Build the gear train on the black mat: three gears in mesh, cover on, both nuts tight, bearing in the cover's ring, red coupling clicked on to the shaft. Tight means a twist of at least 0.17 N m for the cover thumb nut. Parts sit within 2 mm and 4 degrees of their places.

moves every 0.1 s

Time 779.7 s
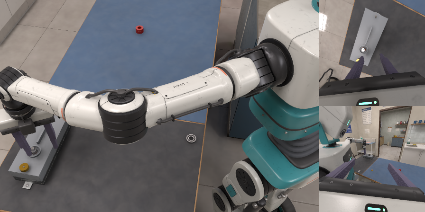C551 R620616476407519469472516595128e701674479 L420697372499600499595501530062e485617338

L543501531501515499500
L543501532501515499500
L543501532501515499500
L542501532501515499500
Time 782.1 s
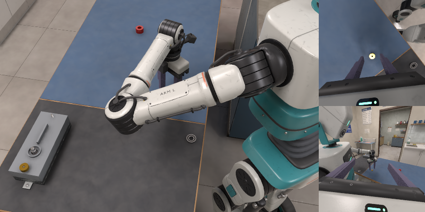C551 R620616476407519469472516595128e701674479 L511714440500600500568500427062e480658372

L500500500500500500500
hold
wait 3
L500508499500500500480
L500515499
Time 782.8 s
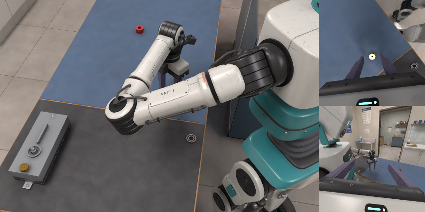C551 R620616476407519469472516595128e701674479 L511717440500600500568500427062e481659372

L501516499
L500513500
L500508500
hold
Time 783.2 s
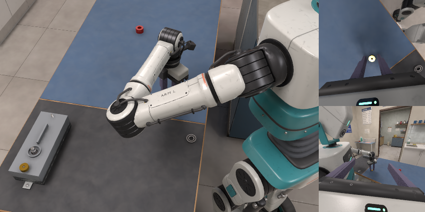C551 R620616476407519469472516595128e701674479 L511721440500600500568500427042e481660371

hold
L500500500500500501460
L500500500500500501460
L501499500500500500476
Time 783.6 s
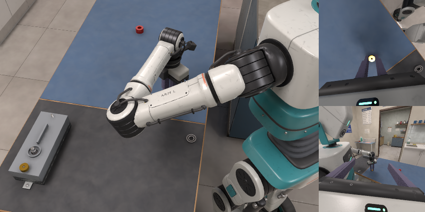C551 R620616476407519469472516595128e701674479 L511722440499600500568500427024e481660371

hold
L500500500
hold
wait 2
L500493500
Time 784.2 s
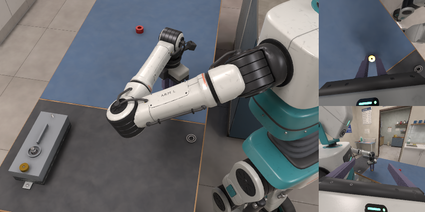C551 R620616476407519469472516595128e701674479 L511721440500600500568500427023e481660371

L499484500500499500500
L495473499500497500500
L492467497500494500500
L491473496500493500500
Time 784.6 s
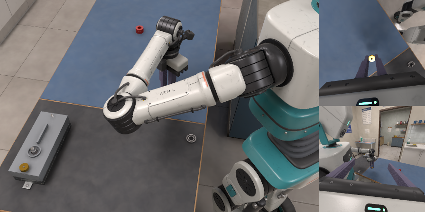C551 R620616476407519469472516595128e701674479 L508709439500600501573501431023e480656371

L492484497499495500500
L495493499499497500500
hold
hold
hold
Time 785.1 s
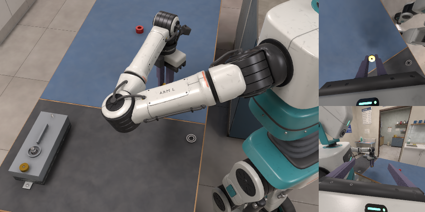C551 R620616476407519469472516595128e701674479 L507706439500600500575500434023e479655371

L496496499500497500500
L490491497500493500500
L483488494500488500500
L478487492500484500500
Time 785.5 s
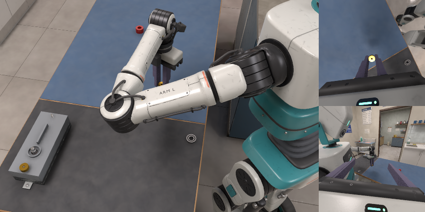C551 R620616476407519469472516595128e701674479 L502703437500600500582500443023e478652368

L475489492500482500500
L475492492500482500500
L475494492500482500500
L475496492500482501500
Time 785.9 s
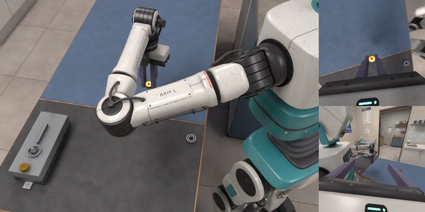C551 R620616476407519469472516595128e701674479 L491699433500600500595500467023e478646361

L475498492500482501500
L475499491500483500500
L475499492500483500500
L475499492500482501500
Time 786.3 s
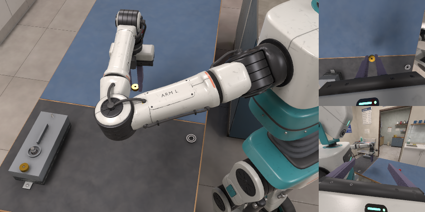C551 R620616476407519469472516595128e701674479 L480699430500600500600500494023e478641355

L476500492500482501500
L475500492500482500500
L475500492500482500500
L475500492500482501500
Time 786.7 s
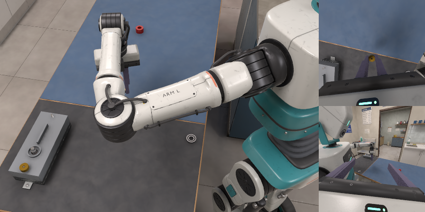C551 R620616476407519469472516595128e701674479 L469699426500600500597500522023e479637352

L476500491500482501500
L475499491500482500500
L475499492501483500500
L475500493500483501500
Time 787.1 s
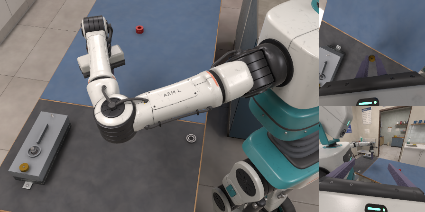C551 R620616476407519469472516595128e701674479 L458699422501600500588499548023e479635350

L475500492500482501500
L475500492500482501500
L476500491500482500500
L476500492500482500500
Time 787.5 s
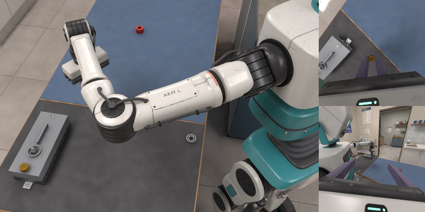C551 R620616476407519469472516595128e701674479 L447699419500600500571500570023e479635351

L475500492500482501500
L475500492500482501500
L475499492500482501500
L475499492500482500500
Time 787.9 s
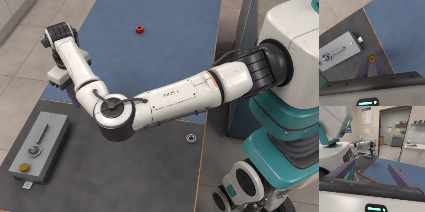C551 R620616476407519469472516595128e701674479 L436698415500600500549500587023e478637353

L475500492499483500500
L475500492500483501500
L475500492500482501500
L475500492500482501500
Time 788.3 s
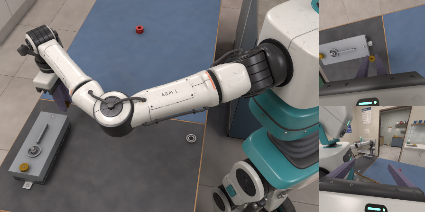C551 R620616476407519469472516595128e701674479 L425698411500600500523499597023e477640358

L475500492499482501500
L477500492499483501500
L483502495500488501500
L489504497500493501500
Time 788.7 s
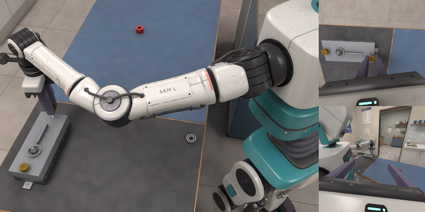C551 R620616476407519469472516595128e701674479 L416699408500600500499500600023e476642365

L495503498
L499501499500499500500
hold
L500500500
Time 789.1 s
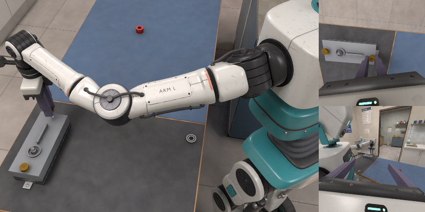C551 R620616476407519469472516595128e701674479 L414700407500600500496500600023e476642366

hold
hold
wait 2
L500506501
L500512501
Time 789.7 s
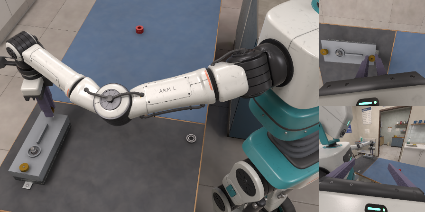C551 R620616476407519469472516595128e701674479 L414702408500600500496500600023e476643366

L500514501
L499511500
L500506500
L500502500
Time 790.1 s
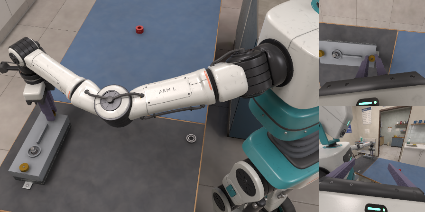C551 R620616476407519469472516595128e701674479 L414706408500600500496500600023e477644366

hold
hold
L500500500500522500500
L500500500500544500500
L500500500500551500500
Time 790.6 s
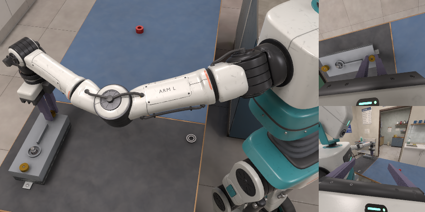C551 R620616476407519469472516595128e701674479 L414706408500600500538500593023e476644366

L500500500500551500500
L500500500500551500500
L500500501500551500500
L500500501500552500500
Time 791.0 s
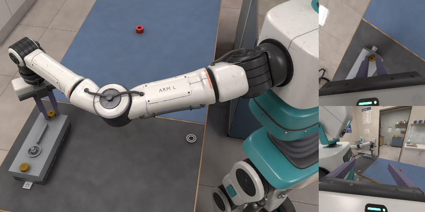C551 R620616476407519469472516595128e701674479 L414706408500600500592500539023e476643366

L500500501500552500500
L500500501500552500500
L500500501500552500500
L500500501500552500500
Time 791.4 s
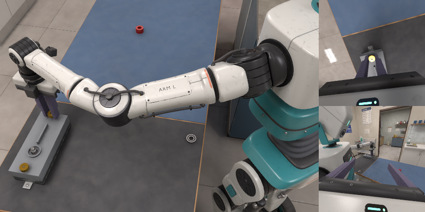C551 R620616476407519469472516595128e701674479 L414706408500600500592500461023e476642366

L500500501500551500500
L501500501500551500500
L501500501500552500500
L501500501500552500500
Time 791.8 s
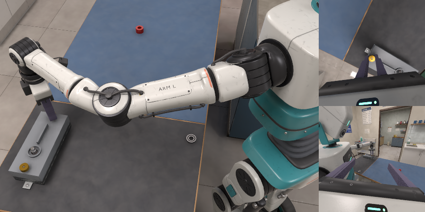C551 R620616476407519469472516595128e701674479 L414706408499600500537500407023e476641365

L501500501500552500500
L501500501500552500500
L501500500500549499514
L501500500500530499511
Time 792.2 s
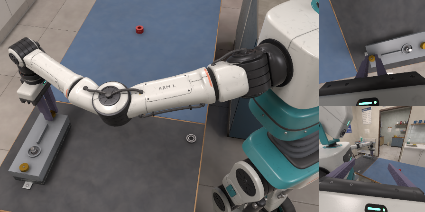C551 R620616476407519469472516595128e701674479 L414706408500600500466500406023e476641365

L501500500500510500500
hold
hold
hold
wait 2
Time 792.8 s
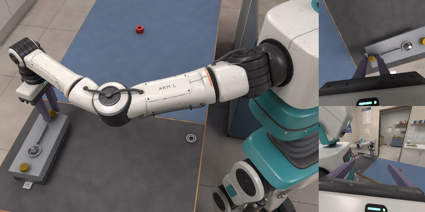C551 R620616476407519469472516595128e701674479 L414706408500600500462500407034e476641365

L500500500500477500500
L500500500500454500500
L500500500500447500500
L500500500500447500500
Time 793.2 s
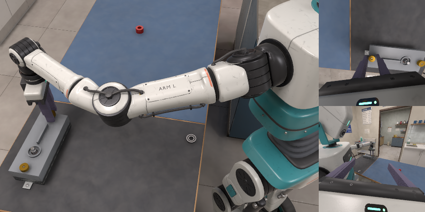C551 R620616476407519469472516595128e701674479 L414706408500600500516500401034e476641365

L500500500500447500500
L500500500500447500500
L500500500500447500500
L500500500500446500500
